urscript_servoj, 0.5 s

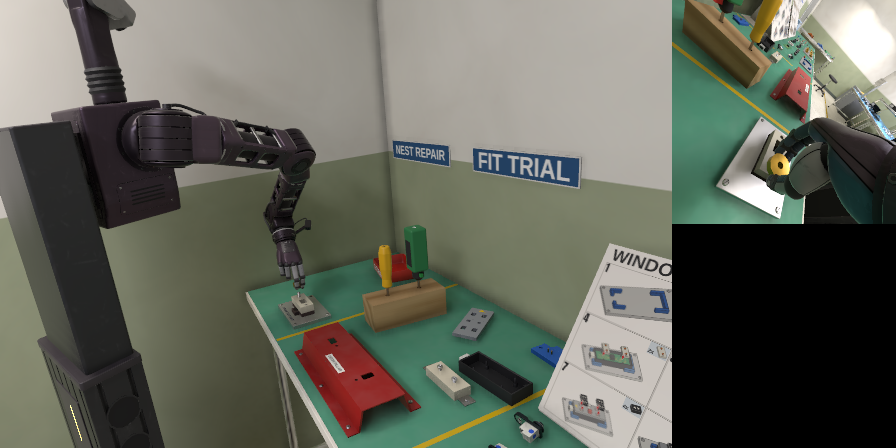R joints 80 0 -134 74 -77 81 13, 401 -58 73, 0 0 -100, -53 -85 0, 23, tips 13 21 105, 20 57 105, 5 56 106, -8 36 47, -18 35 43. Torso joints 798. Base. Camera -312 -929 549, 68 67 -28, 67 -73 -11
servoj([1.3928, 0.0068, -2.3376, 1.2849, -1.3406, 1.4092, 0.2289])
rq_move(184)
set_thumb([0.013, 0.021, 0.105])
set_index([0.020, 0.057, 0.105])
set_middle([0.005, 0.056, 0.106])
set_ring([-0.008, 0.036, 0.047])
set_little([-0.018, 0.035, 0.043])
set_torso([0.798])
set_base([0.000, 0.000, 0.0000])

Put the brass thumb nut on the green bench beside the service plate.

servoj([1.3066, 0.1088, -2.2015, 0.9453, -0.8764, 1.3455, 0.6850])
rq_move(232)
set_thumb([0.015, 0.041, 0.099])
set_index([0.019, 0.047, 0.103])
set_middle([0.005, 0.047, 0.102])
set_base([0.000, 0.000, -0.0001])
